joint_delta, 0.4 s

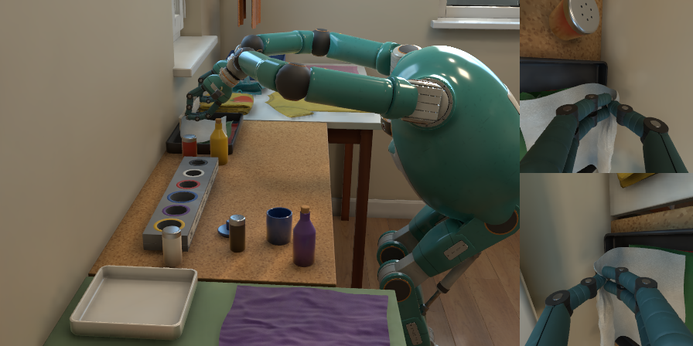R joints 118 58 -73 84 61 -66 -124, 753 -142 104, 69 5 -72, -72 -5 -69, 0, tips 0 -10 144, 12 2 146, -12 3 145. L joints 127 46 -82 81 -122 73 75, 737 65 107, 70 5 -71, 71 6 70, 0, tips 0 11 144, 12 -1 145, -12 -2 146. Torso joints 317. Base. Camera 259 1877 663, 14 -92 -37, -99 -15 0

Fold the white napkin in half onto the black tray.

R506497502488527484480501t500510495i500492496m500493497 L502496508484534510477501t500490495i500508496m500509496 B500500500
